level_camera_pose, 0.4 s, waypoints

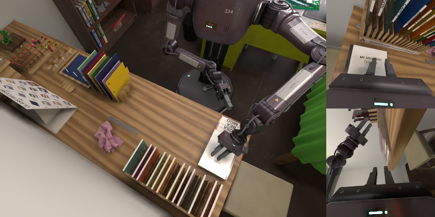R 295 914 438, 26 0 -96, 0 100 0, 20. L 180 859 162, -59 69 -42, -78 -36 51, 24. Base. Camera 950, -7 90 43, 100 8 0
R574729360526500404500600500020 L545715291441569458422464551024 B500500500

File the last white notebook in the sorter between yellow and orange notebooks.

R575729354 L545724291
